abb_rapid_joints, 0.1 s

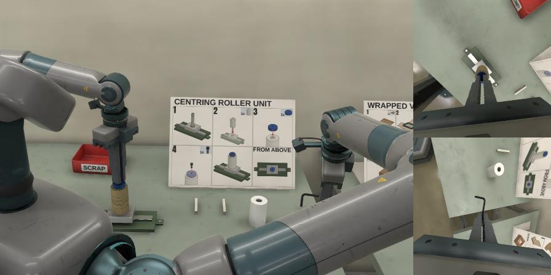R joints 122 48 -123 98 -81 59 -62, 706 -314 1000, 36 11 -93, 88 28 37, 4. L joints 116 43 -110 116 -75 80 157, 533 211 974, 0 1 -100, 100 -3 0, 9. Torso joints 633. Base. Camera -300 -517 1625, 79 43 -43, 49 -87 3
T_ROB_R: MoveAbsJ [121.8,48.2,-123.4,97.7,-80.9,59.3,-62.2], vmax, fine, tool0;
T_ROB_R: g_MoveTo 4.1;
T_ROB_L: MoveAbsJ [115.9,42.9,-110.4,116.2,-74.6,80.1,157.1], vmax, fine, tool0;
T_ROB_L: g_MoveTo 8.8;
Set_torso [633.1];
Set_base [0.0,0.0,0.0];

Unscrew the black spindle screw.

T_ROB_R: g_MoveTo 0.0;
T_ROB_L: MoveAbsJ [116.1,42.8,-110.8,116.1,-74.3,80.0,160.5], vmax, fine, tool0;
T_ROB_L: g_MoveTo 0.0;
Set_base [0.0,0.1,0.0];
